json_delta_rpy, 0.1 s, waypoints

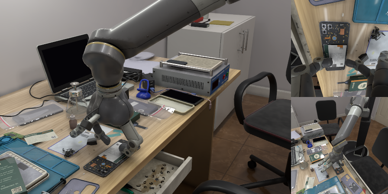R 106 719 19, 18 -4 -98, 72 69 11, 34, tips 0 -31 158, 30 121 161, 0 26 160, -30 125 157. Camera -597 784 466, 90 -19 -40, -22 -98 -1

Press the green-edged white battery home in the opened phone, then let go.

{"arm": {"position": {"x": 0.8, "y": 0.6, "z": -8.3}, "rotation": {"roll": -0.4, "pitch": 0.3, "yaw": -0.3}, "grip": 0.19, "thumb": {"thumb_x": 0.0, "thumb_y": 1.2, "thumb_z": -0.1}, "index": {"index_x": 0.0, "index_y": 3.6, "index_z": -3.8}, "middle": {"middle_x": 0.0, "middle_y": -4.0, "middle_z": -1.0}, "ring": {"ring_x": 0.0, "ring_y": -2.0, "ring_z": 1.0}}}
